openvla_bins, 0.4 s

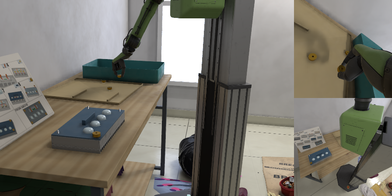R -161 -138 1821, 8 94 32, -88 -9 46, 10, tips 15 30 124, 15 66 126, 7 44 66, -10 41 58. Base. Camera 461, 2 -96 -28

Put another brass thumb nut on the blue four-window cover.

122 143 68 125 95 124 0 128 128 128 128 128 128 128 129 126 128 129 127 128 128 128
